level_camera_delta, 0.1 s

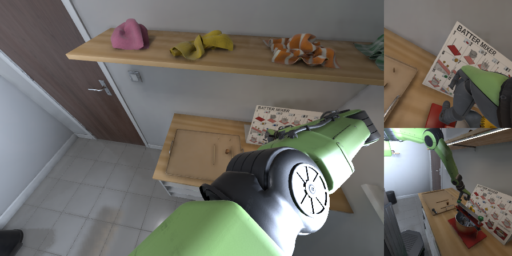R 479 720 436, -3 100 -8, 33 9 94, 22, tips 16 21 106, 17 73 106, 6 44 74, -10 40 65. Base. Head -41 53. Camera 872, 0 80 61, 100 0 0

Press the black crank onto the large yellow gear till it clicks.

R489507493504507491497t500500500i500499500m500500500r500500500 B500500500 E500500
